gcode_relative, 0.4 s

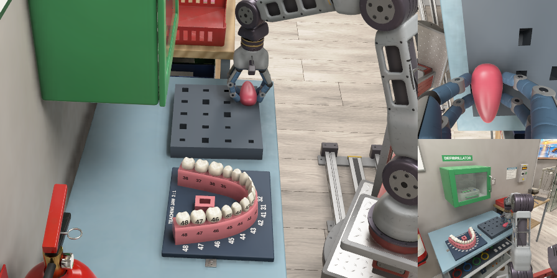R 193 -483 55, 0 -1 -100, 41 -91 1, 41, tips 18 -29 147, 18 28 147, -18 27 146, -18 -27 146. Base. Camera 1702 52 1100, -73 -31 -60, -41 91 3

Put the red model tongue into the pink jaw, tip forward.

G91 G1 X0.3 Y0.0 Z11.4 A0.0 B0.0 C0.0 S25.4
M100 (thumb) 0.0 2.2 -0.9
M100 (index) 0.0 -4.3 -0.9
M100 (middle) 0.0 -3.4 0.0
M100 (ring) 0.0 3.7 -1.1
